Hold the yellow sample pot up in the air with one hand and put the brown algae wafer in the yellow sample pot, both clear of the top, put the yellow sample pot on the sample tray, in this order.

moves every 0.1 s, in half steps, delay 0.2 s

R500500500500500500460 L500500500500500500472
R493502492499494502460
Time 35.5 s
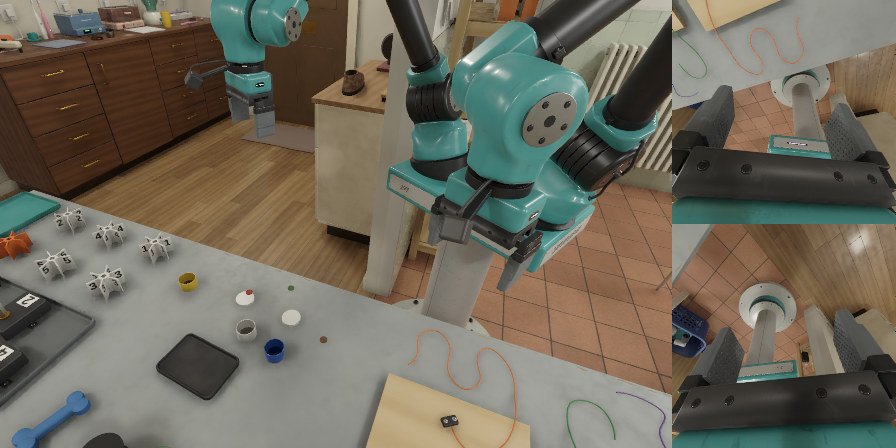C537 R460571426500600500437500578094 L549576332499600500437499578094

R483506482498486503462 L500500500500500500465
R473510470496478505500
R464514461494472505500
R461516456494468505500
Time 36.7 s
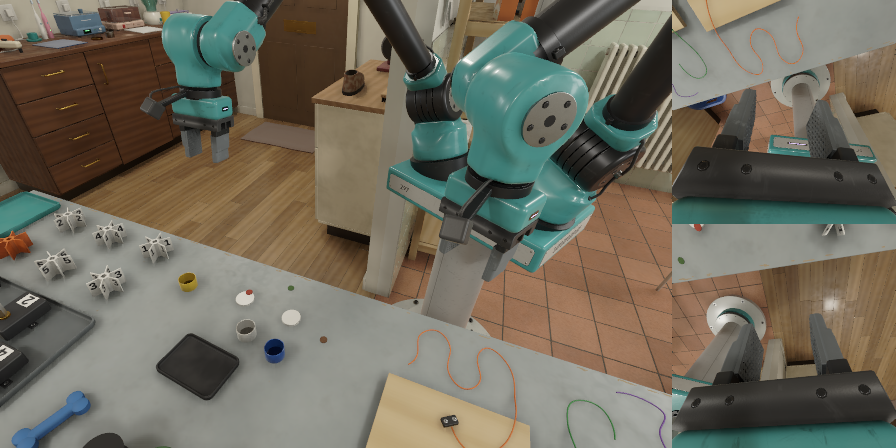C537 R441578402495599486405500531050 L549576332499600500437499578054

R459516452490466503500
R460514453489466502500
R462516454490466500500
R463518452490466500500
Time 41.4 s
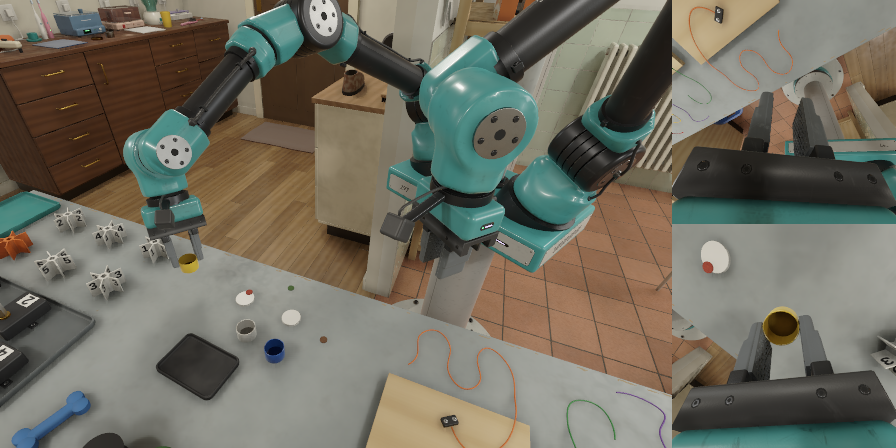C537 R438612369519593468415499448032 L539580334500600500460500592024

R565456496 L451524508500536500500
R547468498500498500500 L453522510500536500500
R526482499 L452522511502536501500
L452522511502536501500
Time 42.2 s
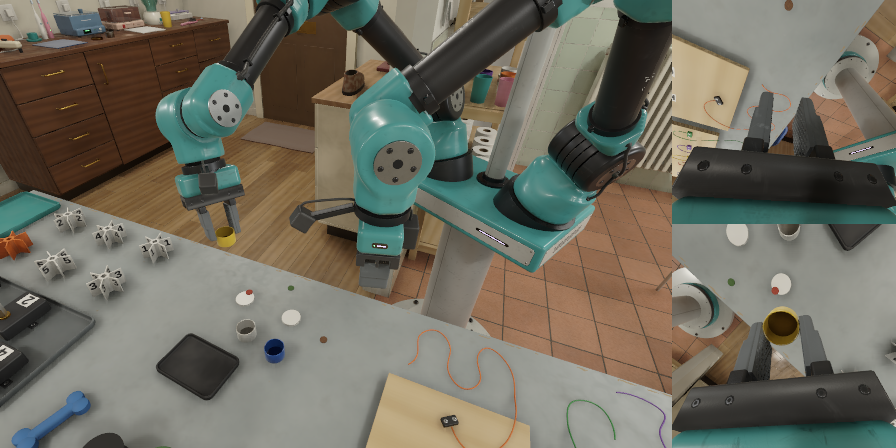C537 R456597368520593469416500446032 L518590337499600501514499599024

L456530509500536500500
L458536509500536500500
L462544507502536501500
L468554506502536501500
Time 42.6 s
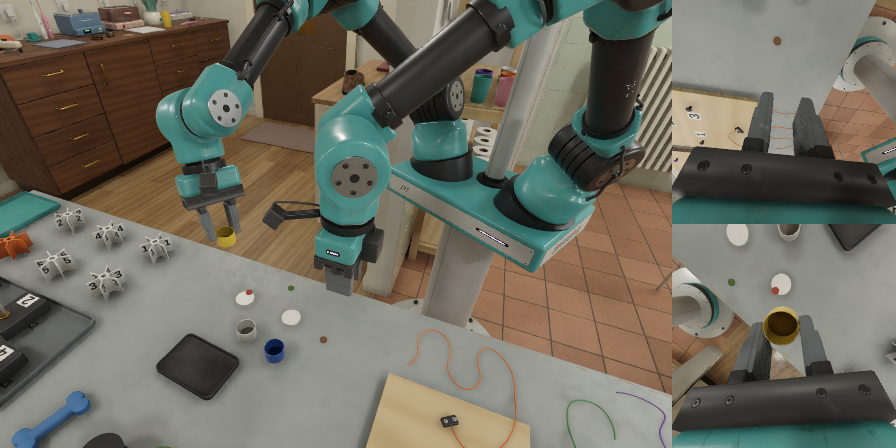C537 R456597368520593469416500446032 L508596339499600501541500591024

L475570506500536500500
L484582505499534502500
L490576503499528502500
L497562500500520500500
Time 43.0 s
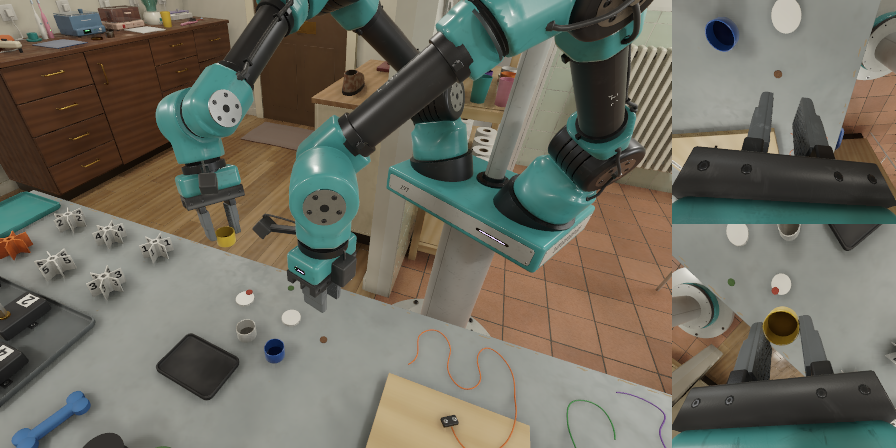C537 R456597368520593469416500446032 L500610341500600501566499575024

L500532500500510500500
L500510500
hold
hold
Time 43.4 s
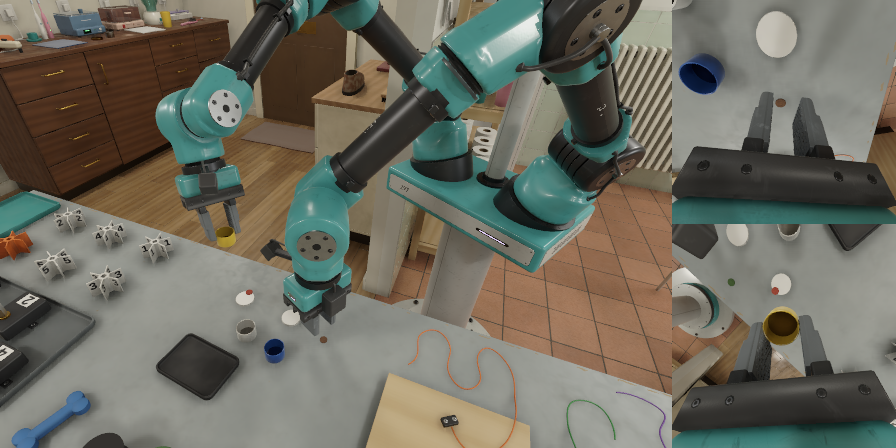C537 R456597368520593469416500446032 L499621341499600501575500566024

L501514498502500501500
L501530498
L501532498
L500524500
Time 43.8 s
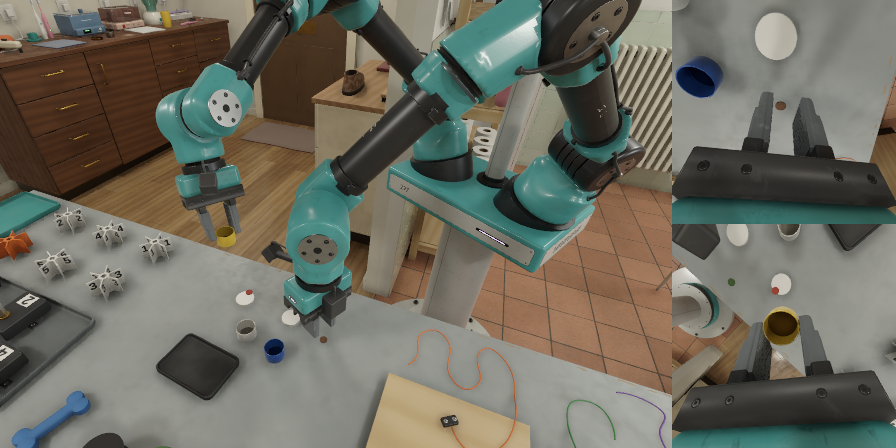C537 R456597368520593469416500446032 L499623341499600502575500566024

L500520500
L500514500
L500508500
hold
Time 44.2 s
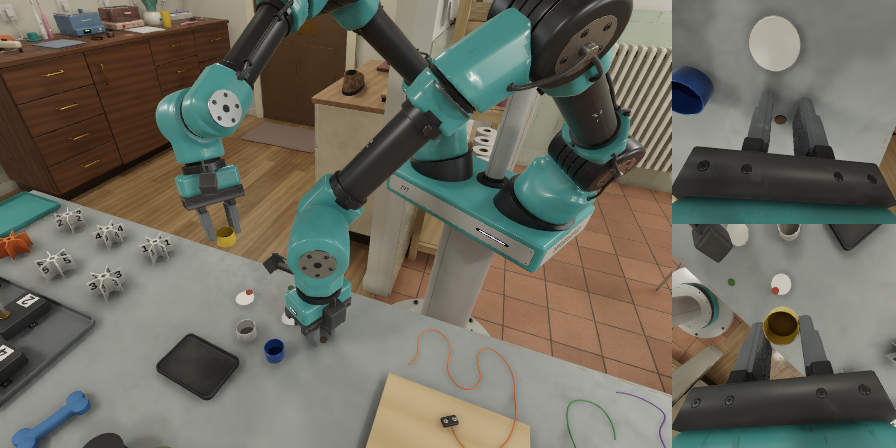C537 R456597368520593469416500446032 L499628340499600502575500566024

L500504500
hold
hold
L500502500
L499500502
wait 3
L500500500500500500489
hold
hold
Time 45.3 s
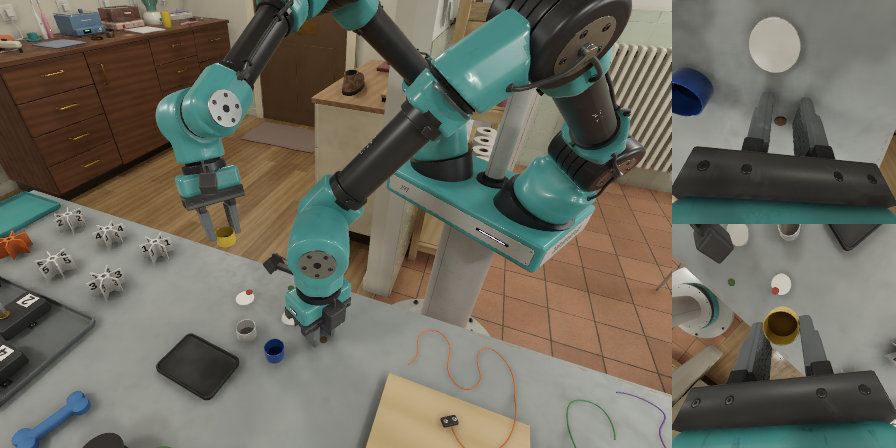C537 R456597368520593469416500446032 L499628341499600502575500566024

hold
L500490500503500502500
L499474502510502507500
L492460504516504515500
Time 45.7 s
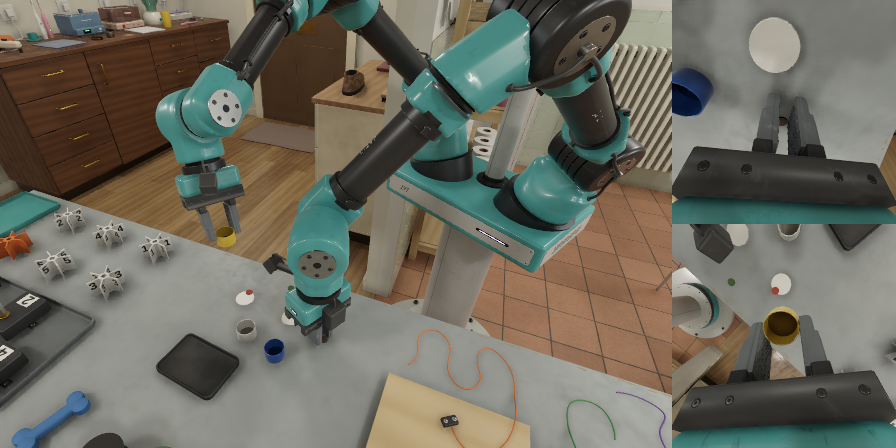C537 R456597368520593469416500446032 L499628341499600502575500566013

L485450506523504520500
L480444510527504520500
L470444513529504522500
L464448515529504522500
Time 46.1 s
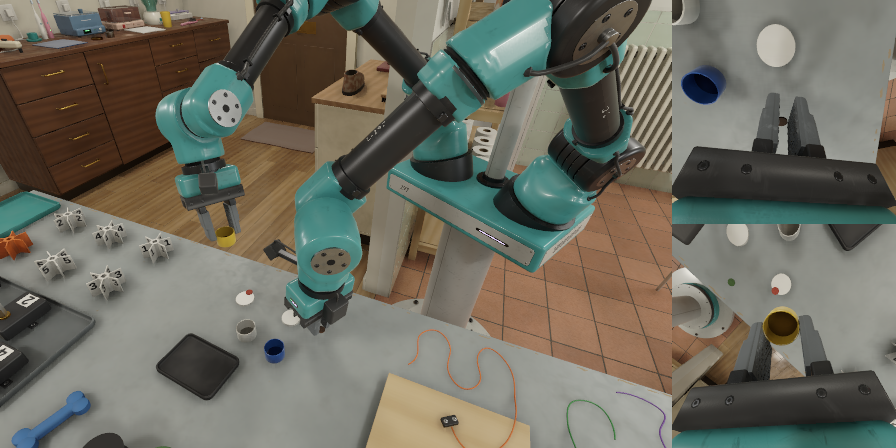C537 R456597368520593469416500446032 L498620341489599513576500564013

L459450514529504522500
L456456515529504522500
L454458515530504520500
L452456517530504520500
